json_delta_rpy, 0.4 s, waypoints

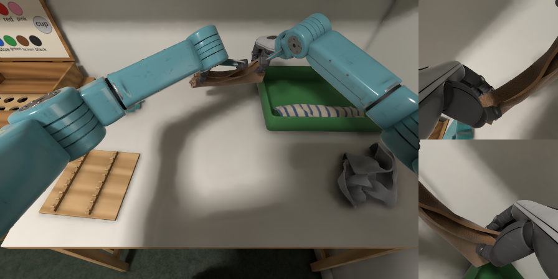R 743 -154 158, 24 7 -97, 94 24 25, 7, tips 17 39 123, 21 61 125, 4 61 124. L 696 27 156, 24 6 -97, -94 -24 -25, 9, tips 16 -35 124, 24 -58 126, 5 -59 125. Base. Head 0 52. Camera 167 0 518, 62 0 -78, 0 -100 0

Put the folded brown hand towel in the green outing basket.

{"right": {"position": {"x": 14.3, "y": -3.6, "z": 0.5}, "rotation": {"roll": 0.0, "pitch": -0.7, "yaw": 0.3}, "grip": 0.00, "thumb": {"thumb_x": 1.0, "thumb_y": 20.9, "thumb_z": -9.1}, "index": {"index_x": -0.6, "index_y": -16.4, "index_z": -6.4}, "middle": {"middle_x": 0.4, "middle_y": -6.3, "middle_z": -2.6}}, "left": {"position": {"x": 13.1, "y": -4.3, "z": 0.3}, "rotation": {"roll": 0.0, "pitch": -0.4, "yaw": 0.2}, "grip": 0.00, "thumb": {"thumb_x": 2.0, "thumb_y": -25.5, "thumb_z": -10.6}, "index": {"index_x": -3.7, "index_y": 18.4, "index_z": -8.0}, "middle": {"middle_x": 0.1, "middle_y": 8.1, "middle_z": -3.4}}, "base": {"forward": 0.1, "left": 0.0, "turn_left": 0.0}}
